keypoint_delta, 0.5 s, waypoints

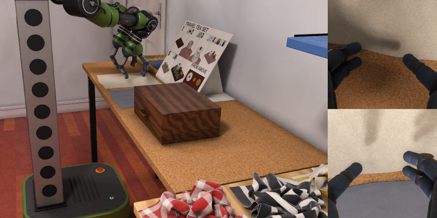R -116 433 1581, 8 99 11, 93 -11 35, 57, tips 0 -38 146, 12 37 146, -12 36 146. L -175 433 1752, 13 99 -2, -93 11 -36, 58, tips 0 38 145, 12 -37 146, -12 -37 146. Base. Camera 1263, 1 35 94, 100 -3 0

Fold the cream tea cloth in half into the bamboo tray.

R511532495472494489481510493t500500500i500500500m500500500 L511532495471493489481510492t500500500i500500500m500500500 B500500500
